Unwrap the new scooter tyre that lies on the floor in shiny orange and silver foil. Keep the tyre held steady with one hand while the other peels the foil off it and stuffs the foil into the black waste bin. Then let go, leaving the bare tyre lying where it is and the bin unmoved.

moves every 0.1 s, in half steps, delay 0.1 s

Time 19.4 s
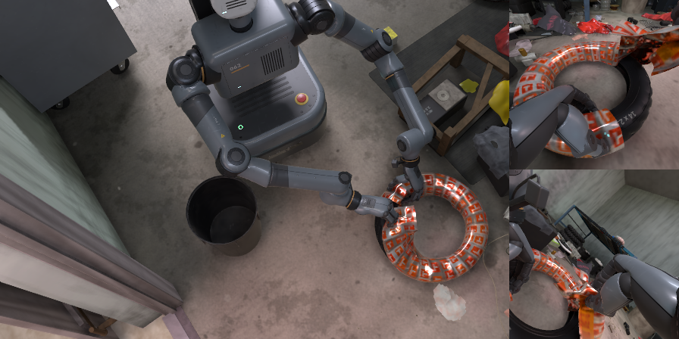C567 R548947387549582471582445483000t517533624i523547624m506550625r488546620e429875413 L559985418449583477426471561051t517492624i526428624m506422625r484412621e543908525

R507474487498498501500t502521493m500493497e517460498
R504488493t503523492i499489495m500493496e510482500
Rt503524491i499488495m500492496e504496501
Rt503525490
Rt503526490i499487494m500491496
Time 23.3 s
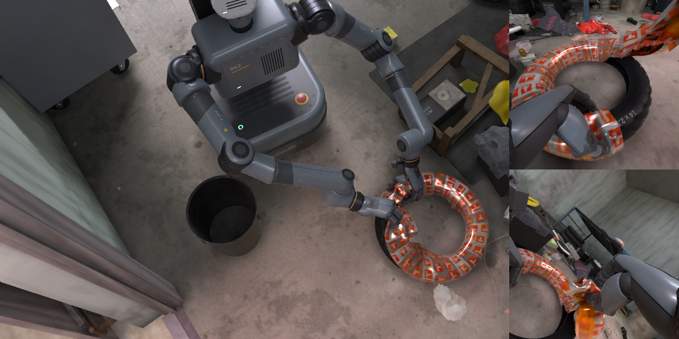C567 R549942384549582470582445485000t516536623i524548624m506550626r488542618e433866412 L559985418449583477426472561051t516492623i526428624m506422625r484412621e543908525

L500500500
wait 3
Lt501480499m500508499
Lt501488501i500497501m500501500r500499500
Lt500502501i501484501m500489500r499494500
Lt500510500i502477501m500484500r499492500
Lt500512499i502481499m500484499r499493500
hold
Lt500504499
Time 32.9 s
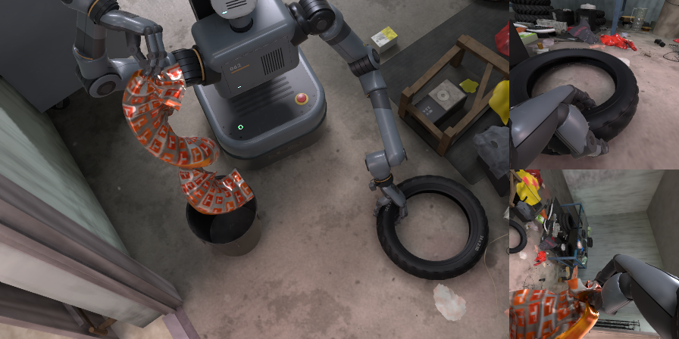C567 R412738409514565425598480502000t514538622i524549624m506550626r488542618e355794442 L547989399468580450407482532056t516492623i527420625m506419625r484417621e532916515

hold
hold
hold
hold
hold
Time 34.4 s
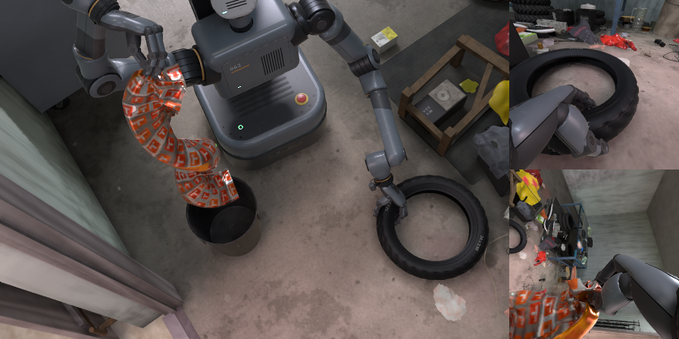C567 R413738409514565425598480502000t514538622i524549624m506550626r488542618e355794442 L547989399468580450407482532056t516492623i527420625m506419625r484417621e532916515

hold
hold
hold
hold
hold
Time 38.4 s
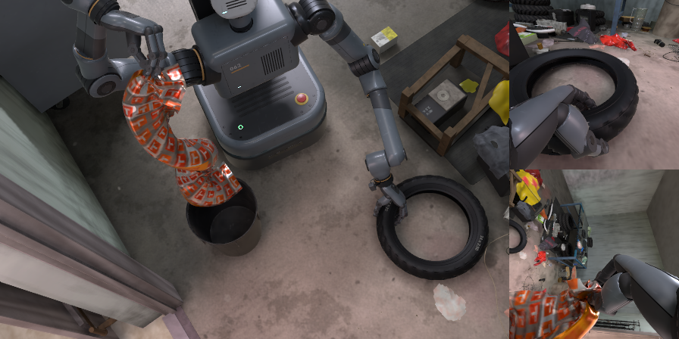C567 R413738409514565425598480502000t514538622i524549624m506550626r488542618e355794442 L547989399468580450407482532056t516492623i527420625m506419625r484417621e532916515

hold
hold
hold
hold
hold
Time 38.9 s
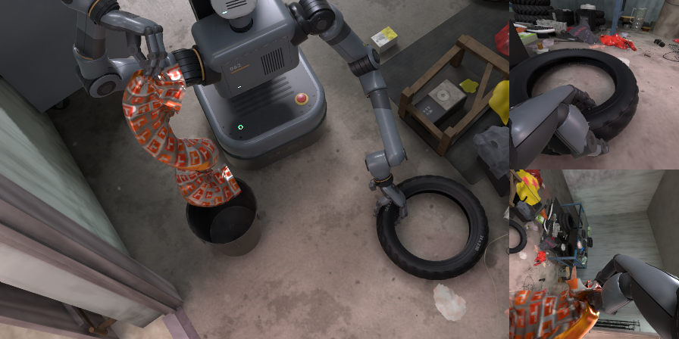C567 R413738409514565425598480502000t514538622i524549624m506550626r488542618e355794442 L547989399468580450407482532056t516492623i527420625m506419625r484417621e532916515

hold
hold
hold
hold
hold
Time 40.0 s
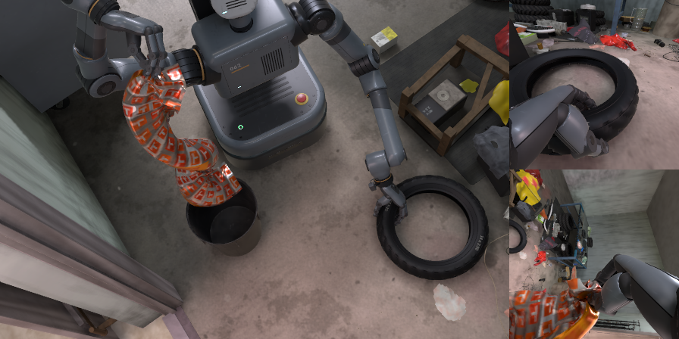C567 R413738409514565425598480502000t514538622i524549624m506550626r488542618e355794442 L547989399468580450407482532056t516492623i527420625m506419625r484417621e532916515

hold
hold
hold
hold
hold
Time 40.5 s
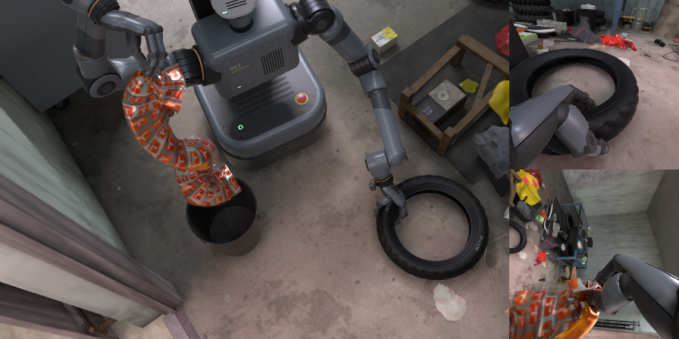C567 R413738409514565425598480502000t514538622i524549624m506550626r488542618e355794442 L547989399468580450407482532056t516492623i527420625m506419625r484417621e532916515

hold
hold
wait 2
R490508491
R478516480
R465526467
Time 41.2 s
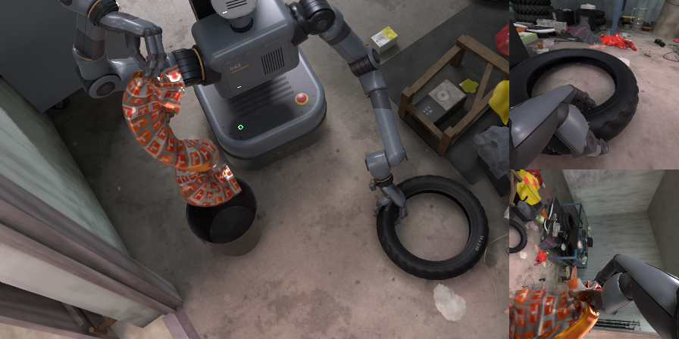C567 R410740407514565425598480502000t514538622i524549624m506550626r488542618e353796442 L547989399468580450407482532056t516492623i527420625m506419625r484417621e532916515

R463538458
R464554448
R466568444
R476580449
R484588457502500500500
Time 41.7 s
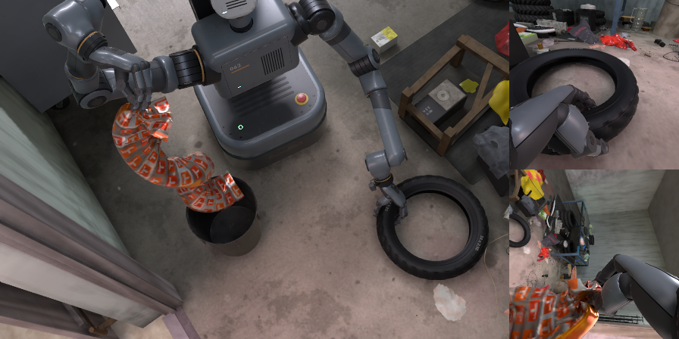C567 R402753395514565425598480502000t514538622i524549624m506550626r488542618e345806441 L547989399468580450407482532056t516492623i527420625m506419625r484417621e532916515

R495596472507498504500
R501604486511496507500
R507610496512494509500
R508610500514494510500
R510610502514494510500
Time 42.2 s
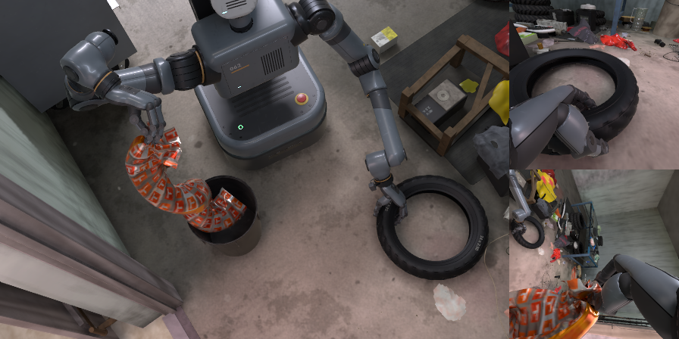C567 R402781390513571430599485503000t514538622i524549624m506550626r488542618e333821447 L547989399468580450407482532056t516492623i527420625m506419625r484417621e532916515

R512610503514494510500e477546527
R512610503515494508500
R512608503513494507500
R510610500514494510500
R510610500514494510500
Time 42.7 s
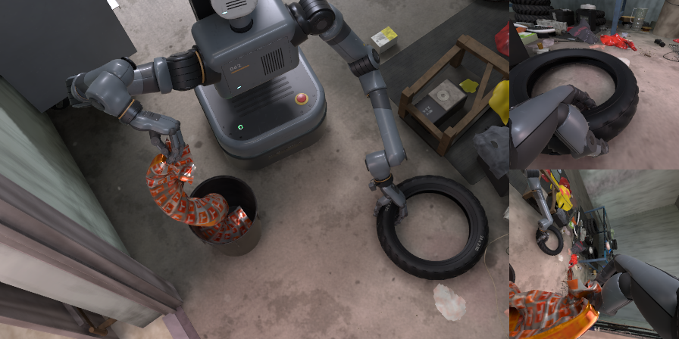C567 R404811391510579440599493507000t514538622i524549624m506550626r488542618e327832455 L547989399468580450407482532056t516492623i527420625m506419625r484417621e532916515

R510612502512494509500
R510612502512494509500e492526525
R510610500514494510500
R510610500514494510500
R508610502514494510500
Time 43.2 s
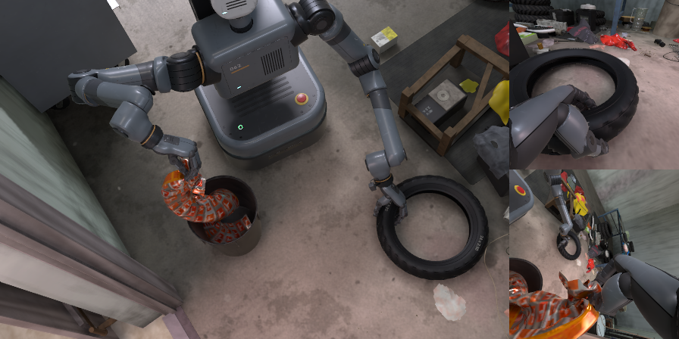C567 R407841391506587451599500512000t514539622i524548624m506550626r488542618e324839462 L547989399468580450407482532056t516492623i527420625m506419625r484417621e532916515

R508610500516494510500
R508610500516492512500e501494494
R508610500517492513500
R508610500517492513500
R508612500517492513500
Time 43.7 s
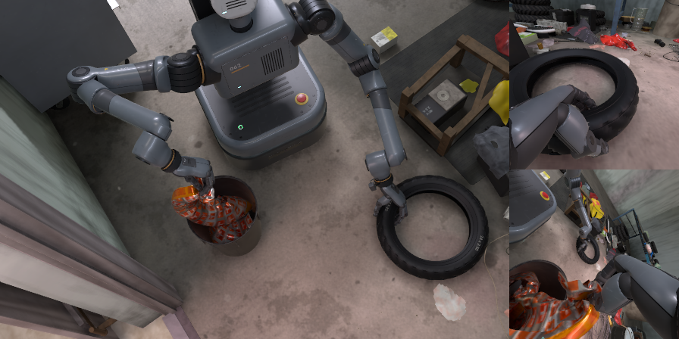C567 R409871392499594465598508520000t514539622i524548624m506550626r488542618e324838463 L547989399468580450407482532056t516492623i527420625m506419625r484417621e532916515

R506612500516492512500
R506610500516494512500
R506610500517494513500
R506610500517492513500
R508612500516492512500
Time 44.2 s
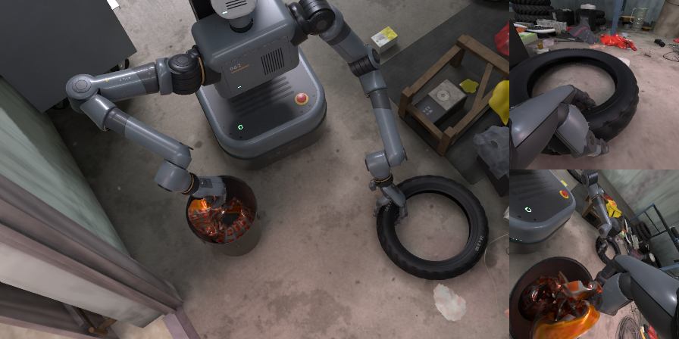C567 R410902392490597480595516528000t513539622i524548624m506550626r488542618e329830451 L547989399468580450407482532056t516492623i527420625m506419625r484417621e532916515

R508610500516492512500
R506604501514494512500
R504598501512496509500e546504429
R502592500e541506442
R500586498500498502500
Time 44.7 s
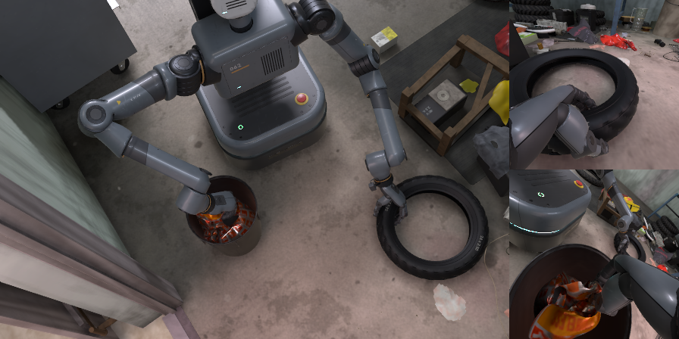C567 R412932392481598492591520536000t513539622i524548624m506550626r488542618e342830427 L547989399468580450407482532056t516492623i527420625m506419625r484417621e532916515

R498586500
R500584500
R500578502
R500570502e529526468
R500554500e525520475
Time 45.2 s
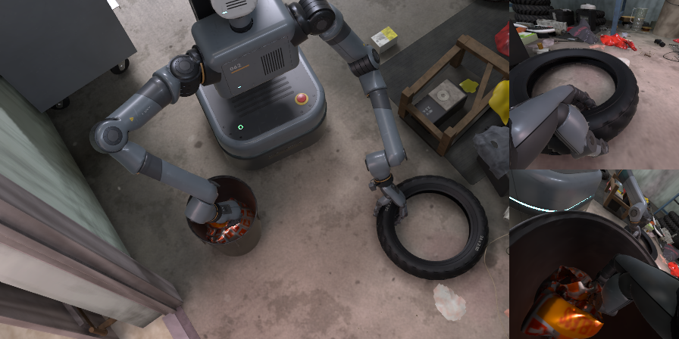C567 R412952392481598492591521537000t513539622i524548624m506550626r488542618e348835419 L547989399468580450407482532056t516492623i527420625m506419625r484417621e532916515

R500536500
R500518500
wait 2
R500500500
Rt509537480i498476486m500485490
Rt507524489i499488494m500495495r499510503
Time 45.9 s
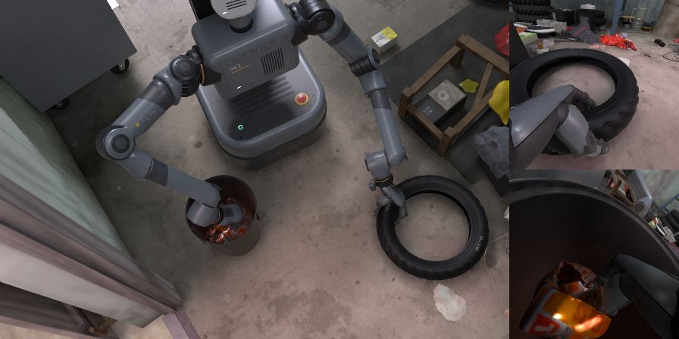C567 R412959392481598491591521537000t513539622i524548624m506550626r488542618e352839415 L547989399468580450407482532056t516492623i527420625m506419625r484417621e532916515

Rt504496500i501515502m500517500r498521504
Rt504475502i503529501m500528499r497537503
Rt504470502i503528500m500526499r497528501
Rt502471501i502522499m500517499
Rt501485499i501509499m500506499r499506499
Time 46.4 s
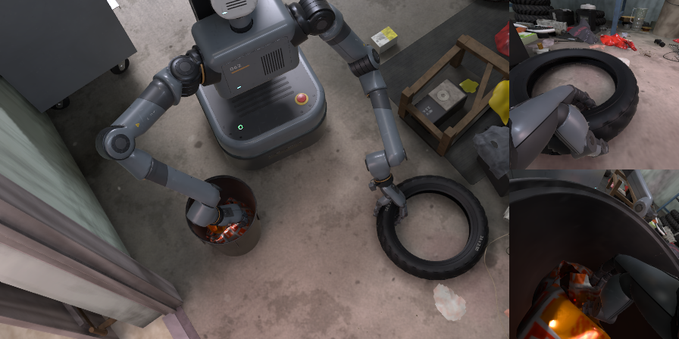C567 R412959392481598492591521537049t517513624i526578625m506579625r485579622e352839415 L547989399468580450407482532056t516492623i527420625m506419625r484417621e532916515

Rt500497500
Rt499504500
hold
R500498500 Lt504464494i498520497m500512498r500504500
R500488500 Lt501488500i499507500m500504500r500501500
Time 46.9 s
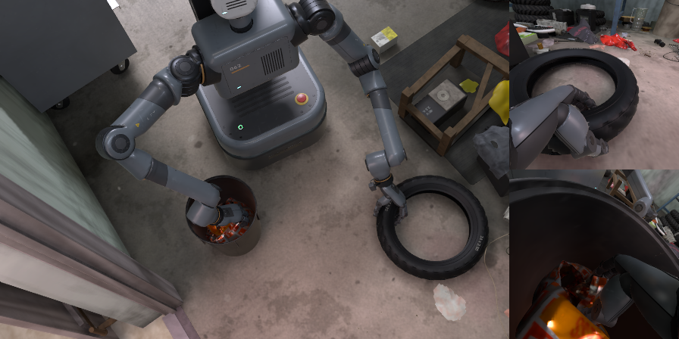C567 R412959392481598492591521537053t517512623i527581624m506581624r484581621e352839415 L547989399468580450407482532056t516492623i527420625m506419625r484417621e532916515

R500472500 Lt500501500i500499500m500499500r500499500
R500456500 Lt500501500i500499500m500499500r500499500
R500442498 Lt500501500i500498500m500498500r500498500
R500426500 Lt500501500i500498500m500498500r500497500
R500414500 L498498500t500505500i501495500m500495500r499494500
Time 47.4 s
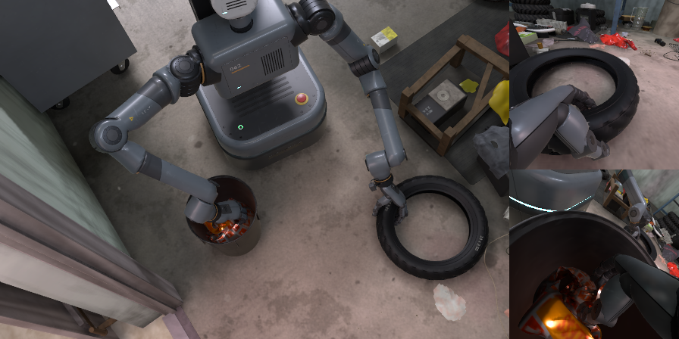C567 R412948392481598491591521537052t517512623i527581624m506581624r484581621e348835419 L547989399467580450407482532062t516496623i527417625m506417625r484415621e532916515

R500406500e471470542 L498484500t501507500i501490500m500490500r499490500
R500404502502500499500 L500470500t501509500i501487500m500487500r499488500
R499402504501500494500 L503452503t501505500i501492500m500491500r499492500
R495404505500500490500 L506440508t500501500r500498500
R494408507500500484500 L508430510t500499500
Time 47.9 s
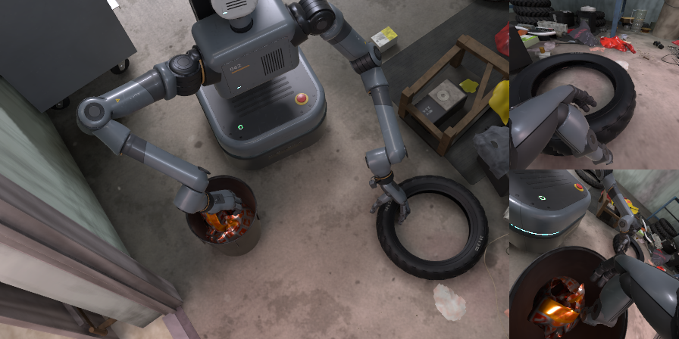C567 R412923393484598491591518537052t517512623i527581624m506581624r484581621e339829432 L547982400467580450407482532084t517505623i528404625m506403625r483402621e534915517

R492414508499498481500 L509428513
R492426506499498481500 L509430515
R494440507500498484500 L507438512e516488520
R495456505501500488500 L506452508e509492515
R495468503500500492500 L502468507
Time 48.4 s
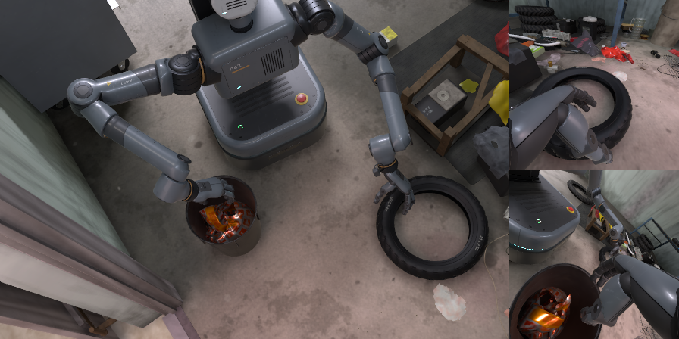C567 R410902395501599490593503538052t517512623i527581624m506581624r484581621e329830449 L549963403467580450407482531084t517504623i528404625m506403625r483403621e539911524

R498484501 L501484502
hold
L500500500
hold
hold
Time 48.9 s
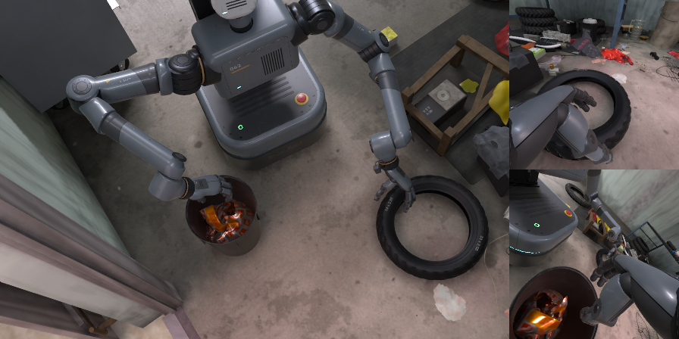C567 R410900395502599490593502538052t517512623i527581624m506581624r484581621e329831450 L549961404467580450407481532084t517504623i528404625m506403625r483403621e540910525

hold
hold
hold
hold
hold
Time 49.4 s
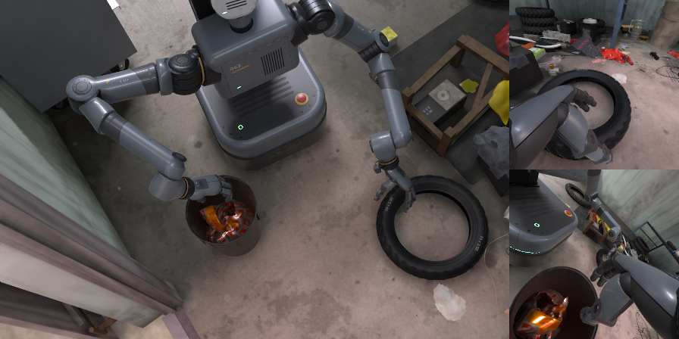C567 R410900395502599490593502538052t517512623i527581624m506581624r484581621e329831450 L549961404467580450407481532084t517504623i528404625m506403625r483403621e540910525

done
